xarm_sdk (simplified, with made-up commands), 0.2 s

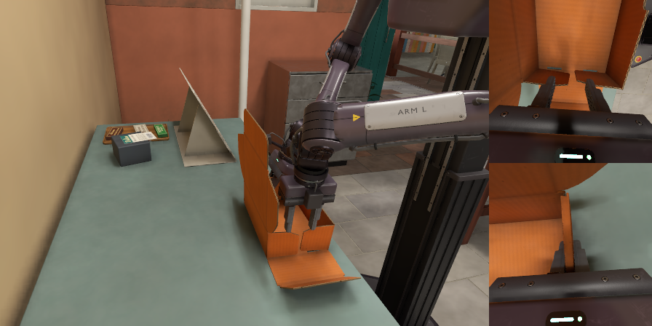R 417 -110 810, 50 -1 -87, -2 -100 0, 9. L 408 123 867, 1 -5 -100, -100 4 -2, 47. Base. Camera 694 659 1314, -24 -86 -45, -97 25 4
right.set_servo_cartesian([416.6, -109.6, 810.4, 179.9, -30.0, -1.2])
right.set_gripper_position(71)
left.set_servo_cartesian([408.1, 122.6, 867.0, -179.1, -3.0, -92.5])
left.set_gripper_position(366)
base.move(0.0, 0.0, 0.0)

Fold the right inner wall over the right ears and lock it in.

right.set_servo_cartesian([416.3, -109.9, 803.4, 179.9, -30.2, -1.1])
right.set_gripper_position(70)
left.set_servo_cartesian([408.3, 122.8, 864.3, -179.4, -3.1, -92.4])
left.set_gripper_position(367)
base.move(0.0, 0.1, 0.0)
